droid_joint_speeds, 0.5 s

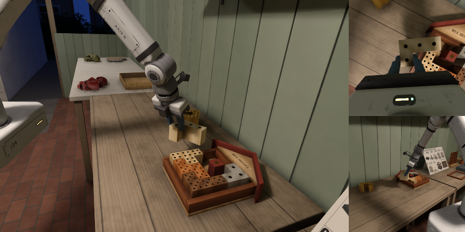R joints 4 39 102 39 31 -84, 664 27 142, 27 30 -92, 74 -68 -1, 34. Torso joints 588. Camera 582 -619 459, 10 91 -40, 99 -10 4

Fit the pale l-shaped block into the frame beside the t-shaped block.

[0.00, 0.24, -0.47, -0.61, -0.14, 1.45, 0.78, 0.000]
